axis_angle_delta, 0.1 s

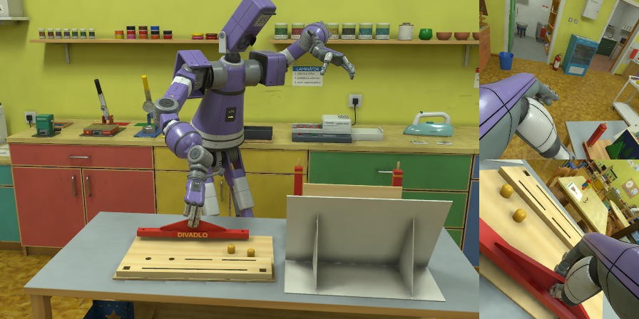R 609 -452 67, -9 -17 -98, 89 -46 0, 2, tips 15 39 124, 22 56 125, 5 55 125, -10 41 61. L 477 245 513, 64 -40 -65, -53 -85 0, 96, tips 15 12 123, 21 -106 124, 4 -106 125, -13 -107 122. Base. Camera 2002 -1076 704, -84 48 -27, 50 87 0

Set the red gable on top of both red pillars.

right position: -0.1 0.3 2.8; rotation: 0.00 0.00 -1.00 2.0; gripper: 0.0; thumb: 0.6 3.8 -2.2; index: -0.2 -1.9 -0.9; middle: 0.1 -1.8 -1.1; ring: 0.0 0.0 -0.2
left position: 0.0 0.0 0.0
